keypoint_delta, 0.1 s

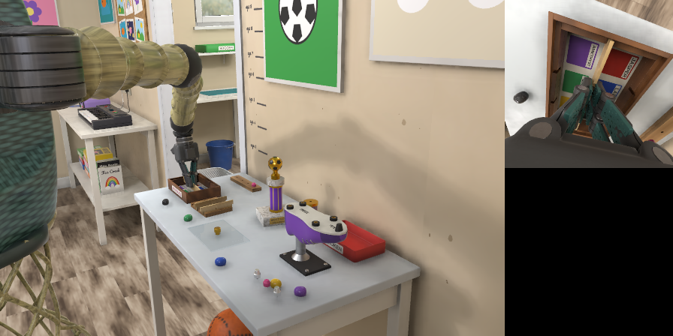R -249 546 1619, 10 98 -16, 87 -1 48, 3. Base. Camera 1344, -1 29 96, 100 3 0

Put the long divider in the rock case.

R499507500506499500498499495 B500500500
